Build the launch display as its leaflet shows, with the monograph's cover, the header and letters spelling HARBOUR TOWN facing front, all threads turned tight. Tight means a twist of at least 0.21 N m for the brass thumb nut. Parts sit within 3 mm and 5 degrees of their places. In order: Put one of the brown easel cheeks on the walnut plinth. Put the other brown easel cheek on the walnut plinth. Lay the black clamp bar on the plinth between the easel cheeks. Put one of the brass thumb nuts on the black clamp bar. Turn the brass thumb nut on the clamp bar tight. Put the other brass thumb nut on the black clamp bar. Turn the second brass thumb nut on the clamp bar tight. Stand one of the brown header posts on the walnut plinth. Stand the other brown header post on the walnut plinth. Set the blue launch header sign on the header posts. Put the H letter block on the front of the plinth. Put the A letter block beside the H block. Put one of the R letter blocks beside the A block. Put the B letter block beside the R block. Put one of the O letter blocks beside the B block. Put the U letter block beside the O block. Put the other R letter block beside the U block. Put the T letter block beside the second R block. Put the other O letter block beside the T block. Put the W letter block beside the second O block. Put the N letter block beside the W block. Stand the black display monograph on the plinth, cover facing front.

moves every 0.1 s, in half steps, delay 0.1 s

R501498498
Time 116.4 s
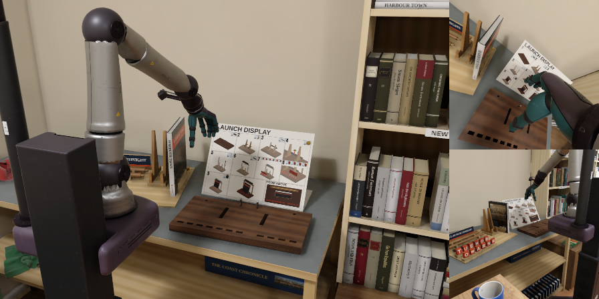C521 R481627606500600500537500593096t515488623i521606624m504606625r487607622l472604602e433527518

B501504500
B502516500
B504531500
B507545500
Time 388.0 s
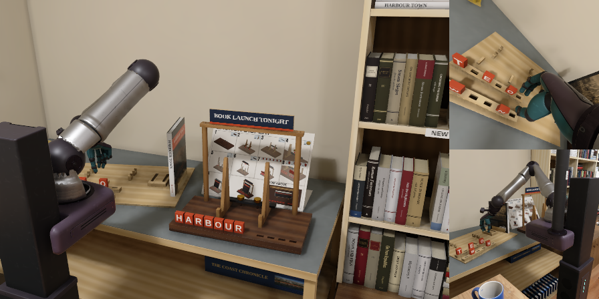C521 R375669646500600500517500599032t515523625i523570625m506571625r490541566l479539560e441567584

R368502554e404540580
R367504551503496499500e400542574
R369512550503496499500e398548569
R372520549
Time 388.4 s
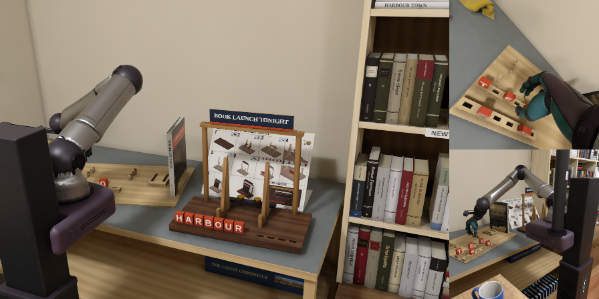C521 R352670655500600499515500599032t515523625i523570625m506571625r490541566l479539560e425574599

R388534544500496500500
R406546535
R441556521
R469556509
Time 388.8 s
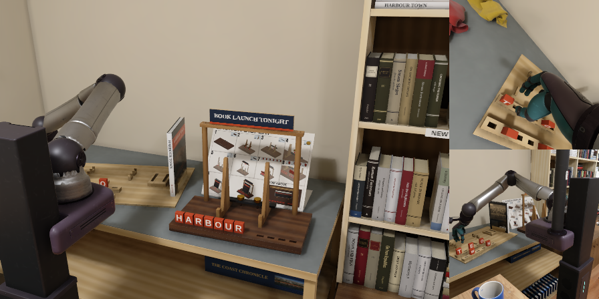C521 R333676663501600499513501599032t515523625i523570625m506571625r490541566l479539560e408583608

R490540502
hold
R499504497502500501500
hold
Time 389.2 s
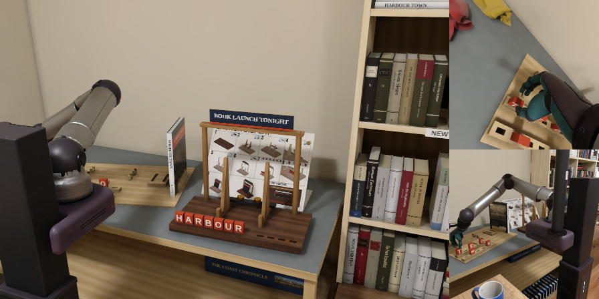C521 R331683664501600499513500599032t515523625i523570625m506571625r490541566l479539560e403588611

hold
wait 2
R504498497
R504498495
hold
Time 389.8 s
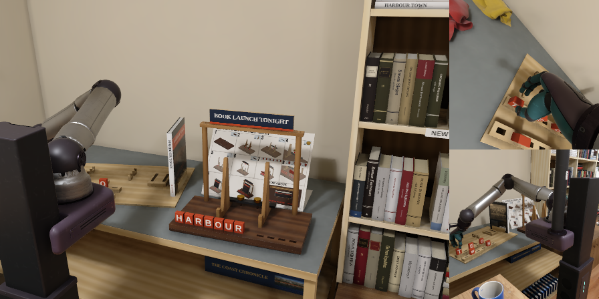C521 R331683664500600500513500599032t515523625i523570625m506571625r490541566l479539560e403588611

R504498497
hold
hold
R504512497t500506500i500495500m500495500
R504526497502500501500e497524507
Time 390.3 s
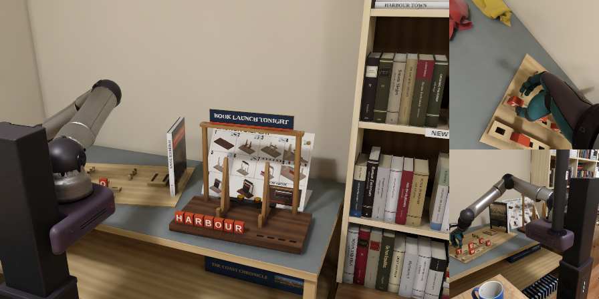C521 R331683664500600500513500599032t515524625i523570625m506571625r490541566l479539560e404588611

R504534497t500506500i500495500m500495500e496530509
R501532498t500505500i500495500m500495500
Rt500505500i500495500m500495500
Rt500505500i500494500m500495500
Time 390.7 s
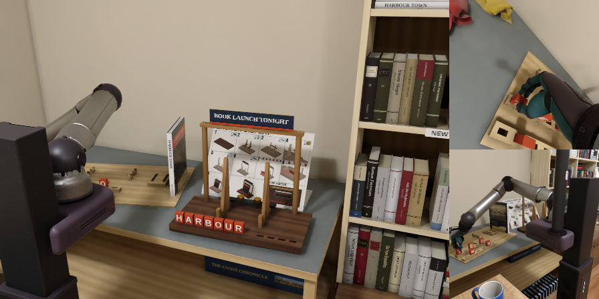C521 R332689664500600500513500599018t515531625i523564626m506564625r490541566l479539560e404591612

Rt500506500i500494500m500495500
R502500496t500502499i500499500m500499500
Rt501510496i499497498m500497498r500500499l500500499
R502496496t502517494i499493497m500494497r500500497l501500497
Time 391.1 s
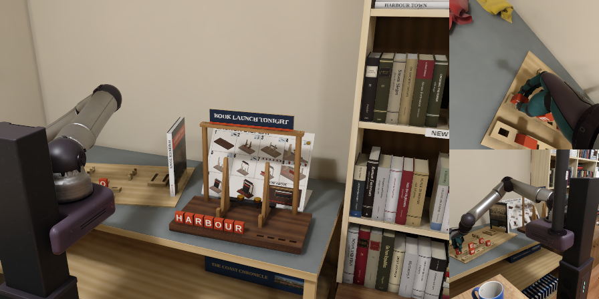C521 R332689664500600501513499599013t515532625i524561626m506561626r490541566l478539560e403592612

R501476498t502522492i499490496m499491496
R504452497t502520493r500500497l501501497
R518432491500502500500r500500497l501500498
R538426481l500500498
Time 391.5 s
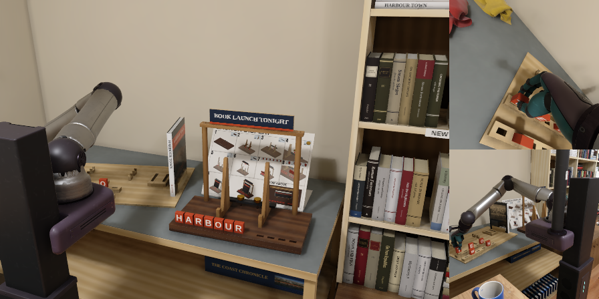C521 R332685664500600501513499599011t515535624i524560625m506561625r490541562l479540556e404590611

R569432467i498490497m500491496r500500497l500500498e565442467
R596444453500502500500e585442457
R614460444r499500497l500501498e597444447
R622472439500502500500e598448438
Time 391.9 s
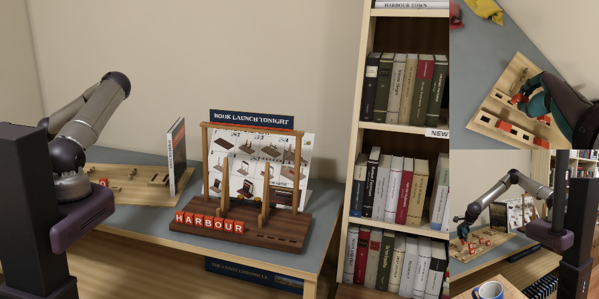C521 R344674658500600501514499599011t515535624i524560625m506561625r491540559l479540554e414580606

R627482439500502500500e596452433
R628488437r500501499l500501498e594456425
R630492436498504499500e592460420
R629496435e586462413
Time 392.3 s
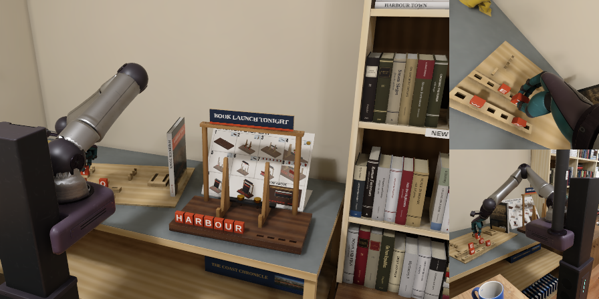C521 R365671648500600501515499599011t515535624i524560625m506561625r490541557l478541552e430572595

R629496435498504499500r500501499e582464408
R629498435e576466401
R629498435500504500500e572468392
R629498435e563468386
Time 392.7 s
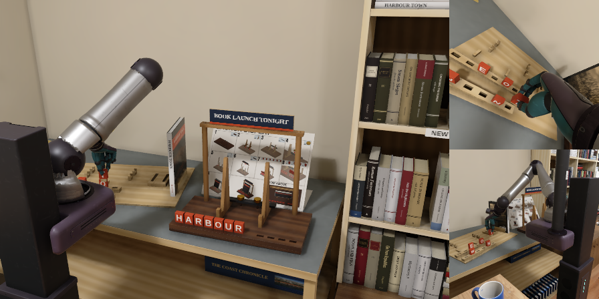C521 R387671638500600501517499599011t515535624i524560625m506561625r490542556l478541551e445565580

R629498435500504500500e555470380
R626498436e544470377
R626498436500504500500e534472374
R627496434e523472373
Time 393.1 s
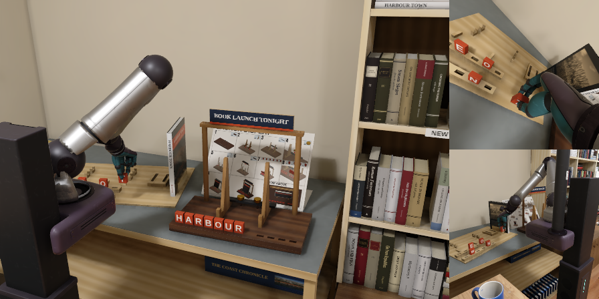C521 R408671628500600501519499598011t515535624i524560625m506561625r490542556l478541551e455560560

R627496434498504499500e512470377
R627496434498504499500
R627496434500504500500
R627494434500504500500
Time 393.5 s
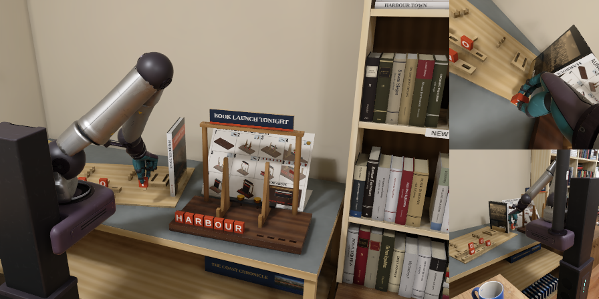C521 R430670617500600500521500598011t515535624i524560625m506561625r490542556l478541551e458555539

R625494434500506500500
R625494434
R624496431500506500500
R624496431
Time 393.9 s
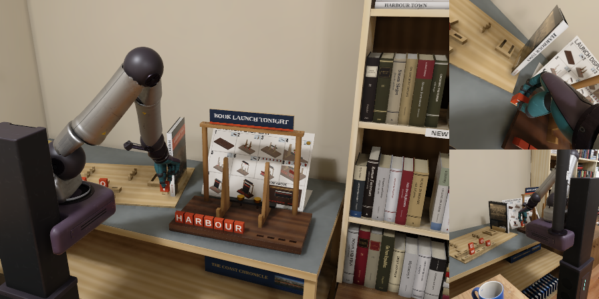C521 R451669606500600500524500597011t515535624i524560625m506561625r490542556l478541551e453550524

R624494431500504500500
R624494431500504500500
R624494431e487490489
R624496431498504499500
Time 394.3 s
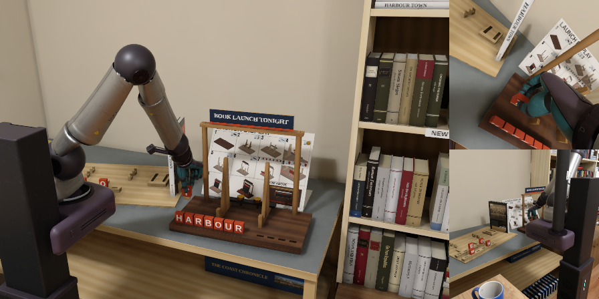C521 R472669595500600501526499597011t515535624i524560625m506561625r490542556l478541551e450548517

R622496430498504499500
R622496430498504499500
R621498427500504500500
R621498427500504500500
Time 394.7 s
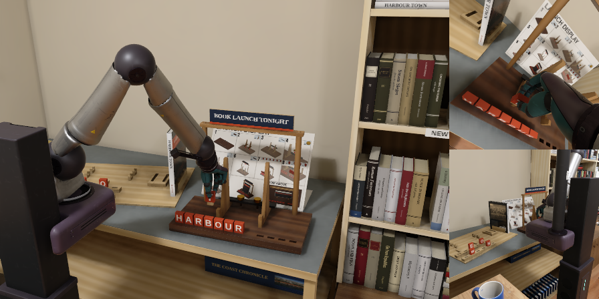C521 R493668583500600500528500596011t515535624i524560625m506561625r490542556l478541551e450548517

R621502427500504500500
R621504429500504500500
R618514430501504498500
R613524430499504497500t503519493i498489496r500501499
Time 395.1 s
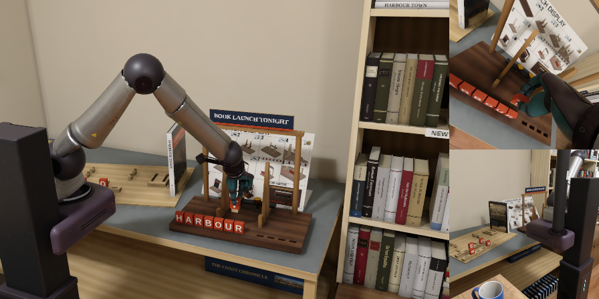C521 R514669572499600500530500595011t515535624i524560625m506561625r490542556l478541551e455553515

R597542440
R577556450
R548564470500502500500
R523560484e532550498
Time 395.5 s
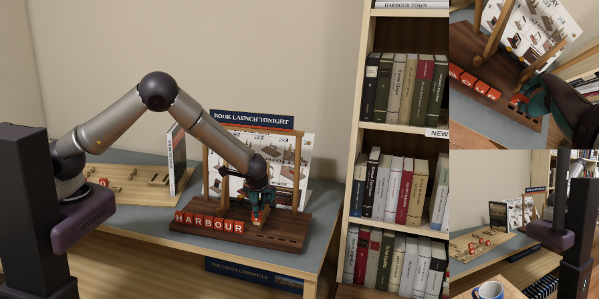C521 R531676562500600500532500595011t515535624i524560625m506560625r490543556l478541551e463563513

R507540495
R500520500
hold
hold
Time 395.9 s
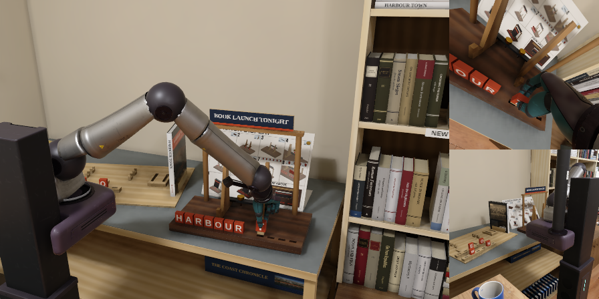C521 R533683561500600500532500595011t515535624i524560625m506560625r490543556l478541551e467570512

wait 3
R496498500
R495498502
hold
R496498500
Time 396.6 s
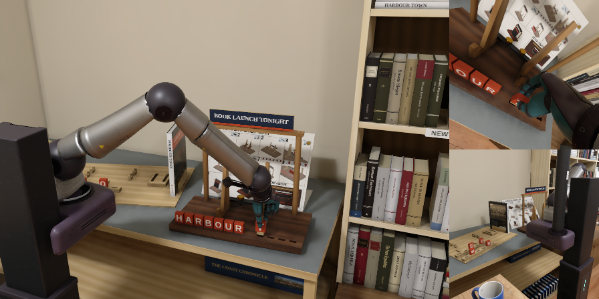C521 R532683561500600500532500595011t515535624i524560625m506560625r490543556l478541551e468570512

hold
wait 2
R496502498504500500500
R497504496507500499500
R497508496507502499500
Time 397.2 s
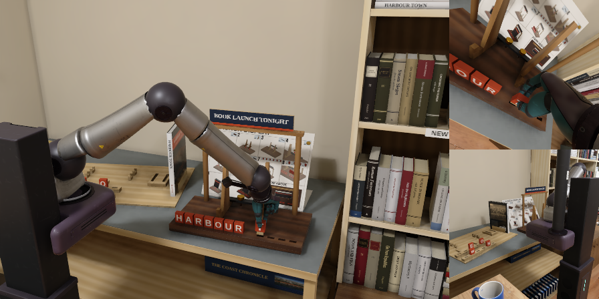C521 R532683561500600500532500595011t515535624i524560625m506560625r490543556l478541551e467570512

R497510496
R496514498
R498514499
R498514499
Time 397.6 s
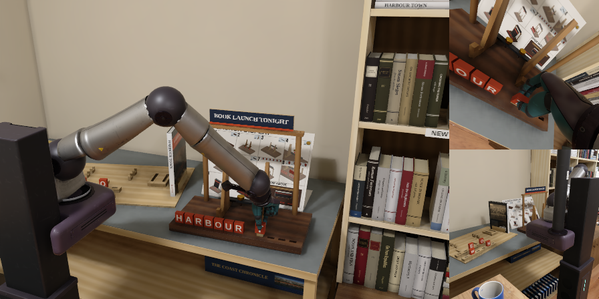C521 R532685561500600504533497594011t515535624i524560625m506560625r490543556l478541551e468572509

R498512499
R498512499
hold
hold
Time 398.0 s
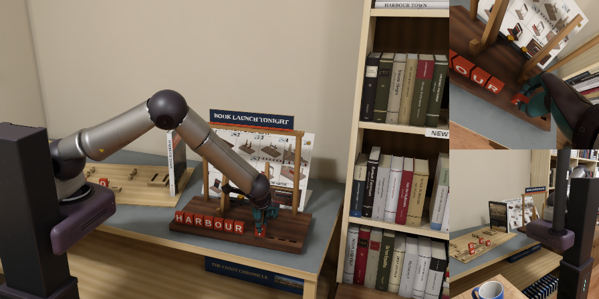C521 R532688561500600504533497594011t515535624i524560625m506560625r490543556l478541551e469574509

hold
Rt502513496i498492497m500493497
R498498499t500504499i499498499m500498499
Rt500499500i500501500m500501500
R498494499t500497500i501503500m500504500
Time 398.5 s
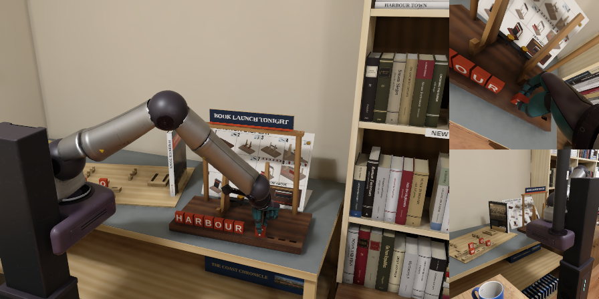C521 R532688561500600504533496594011t515534624i524560625m507561625r490543556l478541551e469574509

R497476501t500494500i500505500m500505500r500500501
R494454504t500489500i500510500m500510500r500497503l501498503
R479436512500498500500t500492500i500507500m500506500r500498506l500498505
R457434526498498499500i500504500r500499504l500499504
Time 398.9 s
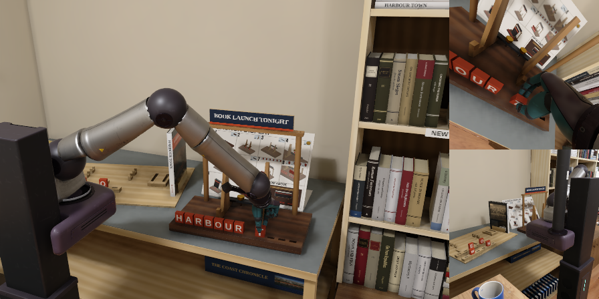C521 R532685561500600504533497594024t515528625i524566625m507567625r490542557l478541551e468572509

R426438542498496499500r500500506l500500502
R403448558498496499500l500500502
R388458566498494499500r500500504
R381466572
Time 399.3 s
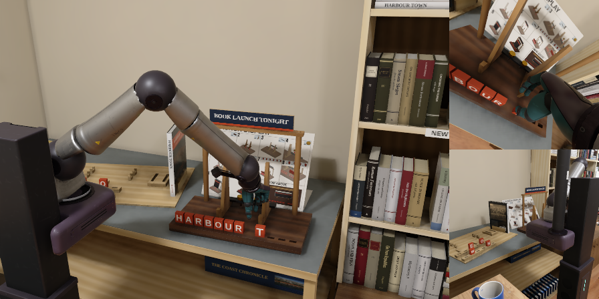C521 R522675567501600503531497595032t515523624i524570625m507570625r490540564l478539556e461561511

R378474574498494499500l501500502
R375478575
R376480578497494501500
R377482576l500500502
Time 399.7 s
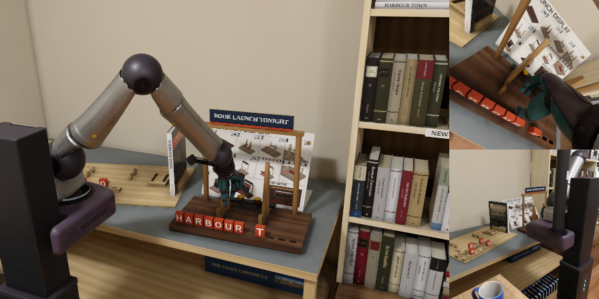C521 R503670579502600502529498596032t515523624i524570625m507570625r490541566l479539558e454552513

R376484578497494501500l500500501
R377486576
R376488578498494499500
R379488577
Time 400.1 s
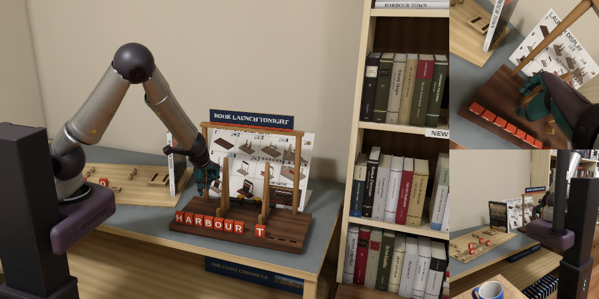C521 R482667592501600500526499597032t515523624i524570625m507570625r490541566l479539559e448546518

R379488577500494500500
R378490579
R378492579500496500500e492494558
R378492579500496500500e493496565
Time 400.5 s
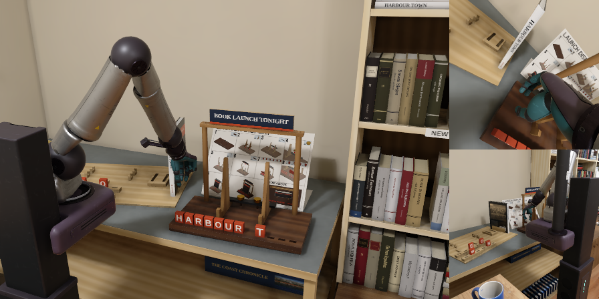C521 R462665606502600500523500597032t515523624i524570625m507570625r490541566l479539559e446544526

R379494577500494500500e493500570
R377496576e492504576
R377498576500494500500e491508582
R378502574e491514589
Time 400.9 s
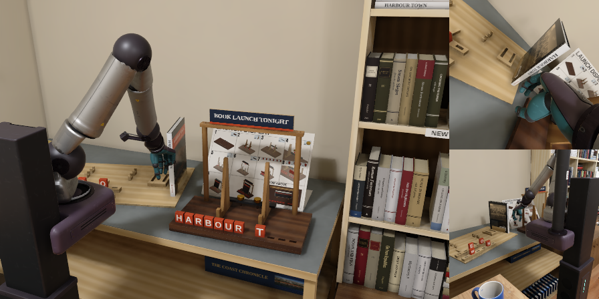C521 R441664619502600500521500598032t515523624i524570625m507570625r490541566l479539559e444543538

R378504574500496500500e491520593
R378508574499496502500e491526598
R376512574499494502500
R377516572
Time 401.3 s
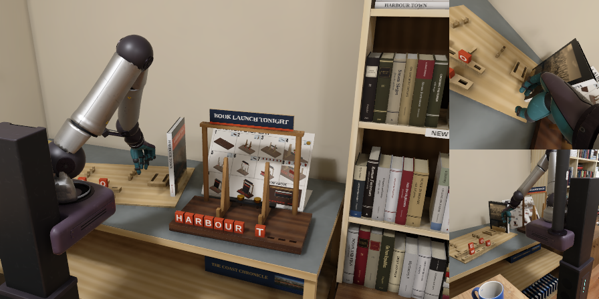C521 R421665632501600499518501598032t515523624i524570625m507570625r490541566l479539559e443546553

R376520569502496501500e479548608
R376524569502496501500e477556609
R379532568502496501500
R382536565502496501500
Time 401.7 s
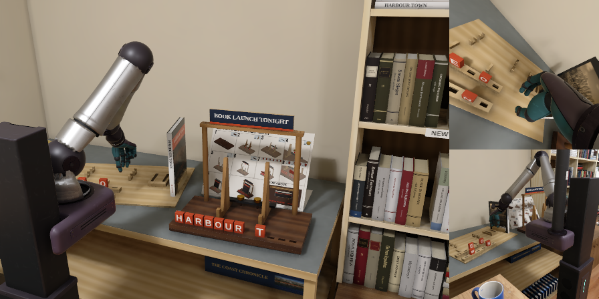C521 R400669645501600499516501599032t515523624i524570625m507570625r490541566l479539559e439553571

R394544560502496501500
R410550550e460568587
R438554532e474566568
R465552517502498501500
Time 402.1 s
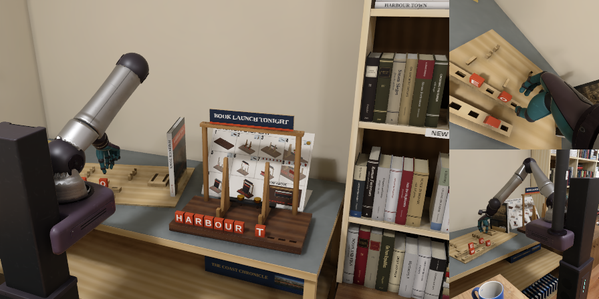C521 R381676656500600499513501599032t515523624i524570625m507570625r490541566l479539559e432564588

R487536505
R498518499
hold
hold
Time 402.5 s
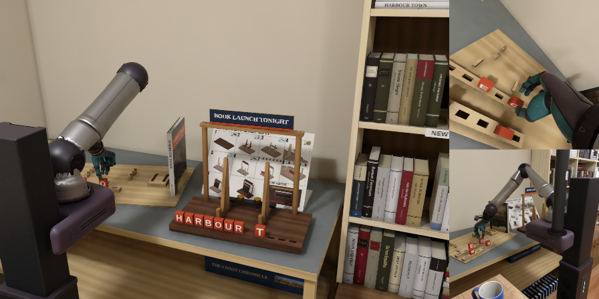C521 R377683658500600500513500599032t515523624i524570625m507570625r490541566l479539559e430571594

hold
hold
R501498498
R504498497
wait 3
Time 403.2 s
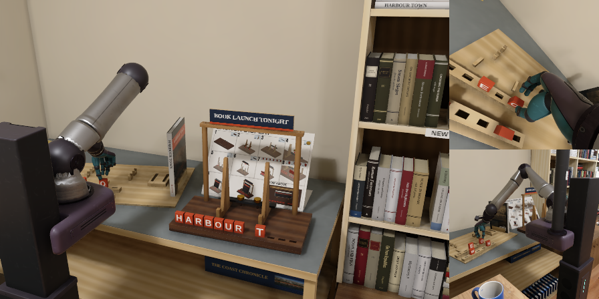C521 R377683658500600500513500599032t515523624i524570625m507570625r490541566l479539559e431571594

hold
R504512497501502498500t500505500i500495500m500496500
R504526497
R502534496t500505500i500495500m500496500
R502532496502500501500t500505500i500495500m500496500
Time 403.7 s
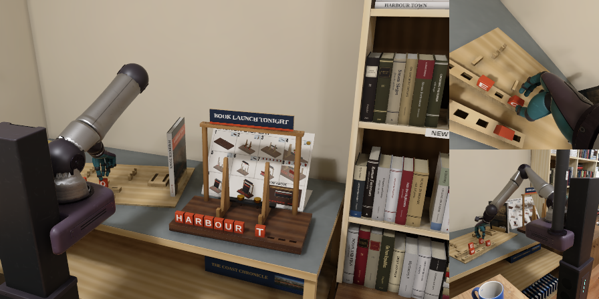C521 R377685658501600500513500599026t515526624i524567625m507567625r490541566l479539559e430573595

R502520496t500504500i500495500m500496500
Rt500504500i500495500m500496500
Rt500504500i500495500m500496500
Rt500505500i500494500m500496500
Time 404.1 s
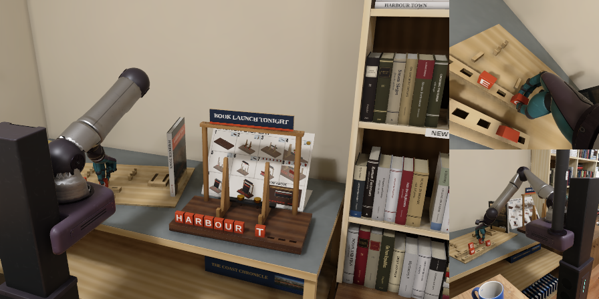C521 R377689658500600501513499599016t515531624i524561626m507563625r490541566l479539559e431576597

Rt500499500i499500500m500495500
R501496498t500505498i499497498m500499499
R501476498t501513496i498494498m499496498r500500498l500500498
R504452495t502521493i499490497m499494497r500500497
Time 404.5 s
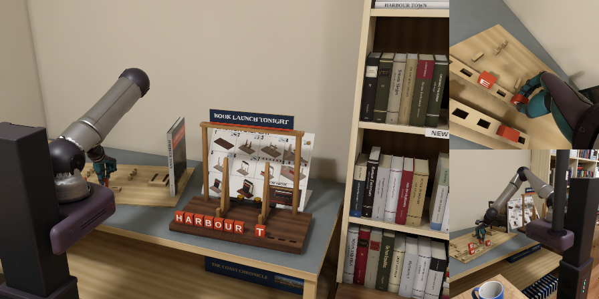C521 R377689658500600501513499599013t515531625i524559626m507559625r490541566l479539559e431576597

R519434487t502521492i498490496m499492496l501500497e509446462
R541430475t502520493i498488496m500491496r500500497e521438446
R571438459500502500500r500500497l501501498e537436427
R596448444l500500498e546438413
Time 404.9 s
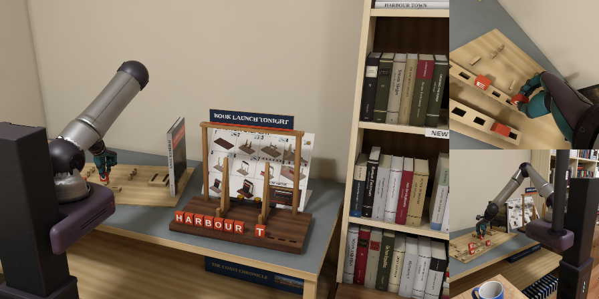C521 R380680656500600501513499599011t515534624i524559626m506560625r490541562l479539556e432568591

R613462432500504500500m499491496r500500497l500500498e553444403
R621472427e553450399
R624482426500504500500r500501497l500501498e548458399
R625488425e545464397
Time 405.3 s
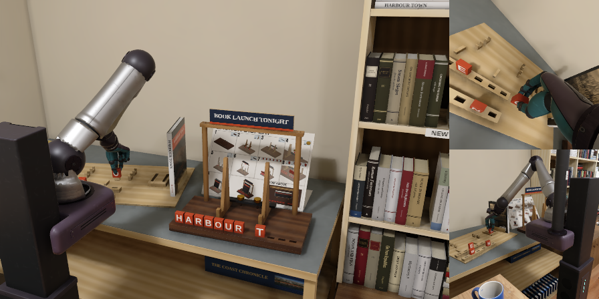C521 R397673647501600501515499599011t515534624i524559626m506560625r491540559l479540554e441558576

R625490425e539470397
R625492425498504499500r499501498l500501498e534474397
R623492424e528478396
R621492423500504500500
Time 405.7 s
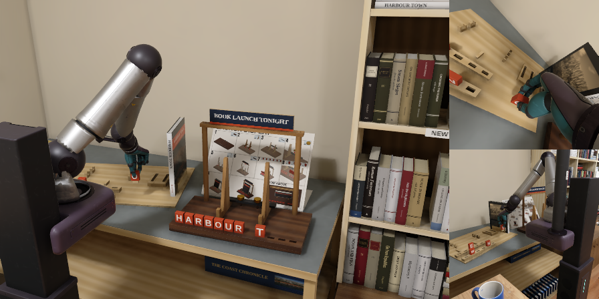C521 R418671634501600501517499599011t515534624i524559626m506560625r490541557l479541552e448552558

R621490423500504500500
R622490421500506500500
R619488419499508502500
R618486417499508502500
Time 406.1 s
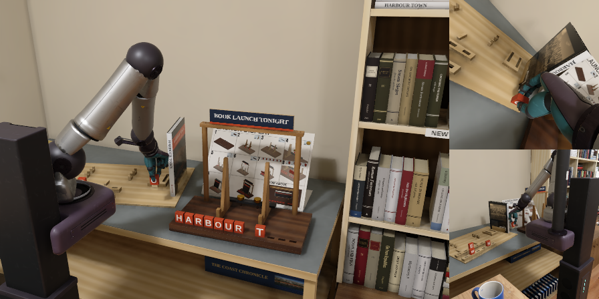C521 R439670622501600501519499598011t515534624i524559626m506560625r490542556l478541551e451549541

R616480416498508499500
R616476416498508499500
R615470418500508500500
R616466420500506500500
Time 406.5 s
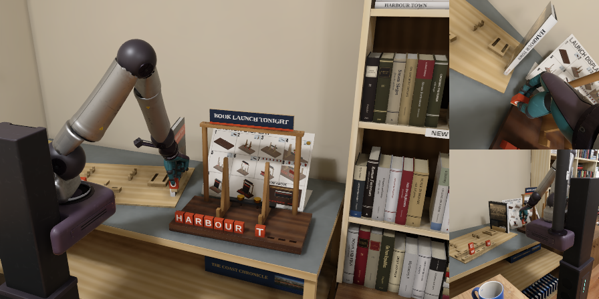C521 R459667608501600500524500597011t515534624i524559626m506560625r490542556l478541551e448545527

R615464422500506500500e472480466
R617462423e475482479
R616462425500504500500
R618460426
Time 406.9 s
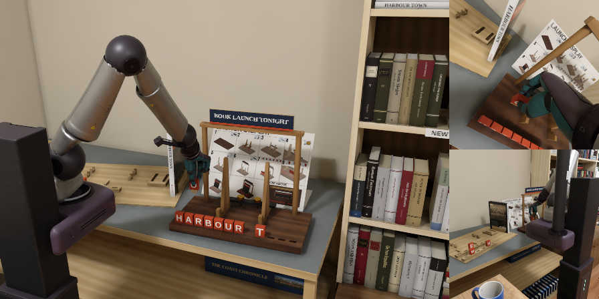C521 R479661595500600500527499596011t515534624i524559626m506560625r490542556l478541551e443542520

R618460426500504500500
R617462427
R617466427498504499500
R620472427
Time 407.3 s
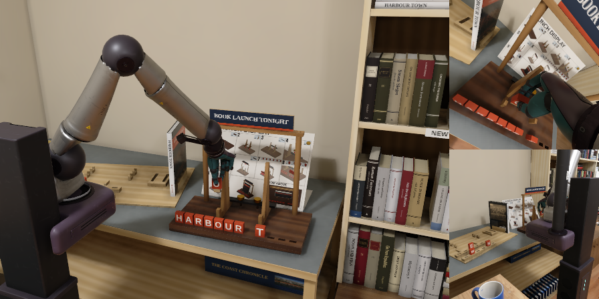C521 R499655583500600501529499596011t515534624i524559626m506560625r490542556l478541551e443542517

R620482425498504499500
R620494425500504500500
R615516427
R608540432500502500500
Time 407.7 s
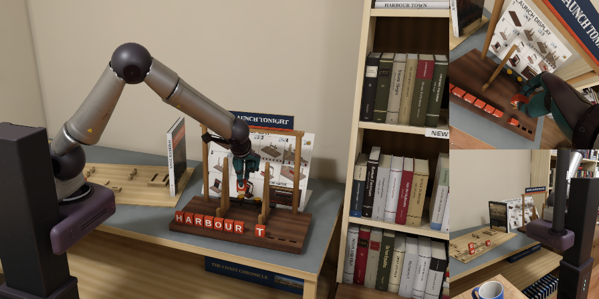C521 R520651571500600500531500595011t515534624i524559626m506560625r490542556l478541551e449548515

R592572442500502500500
R575596454
R550612469
R532616480499502497500
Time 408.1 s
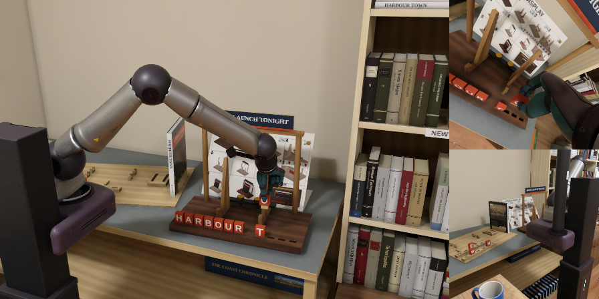C521 R537661560499600500532500595011t515534624i524559626m506560625r490542556l478541551e461561512

R514604489
R505586494
R501554498
hold
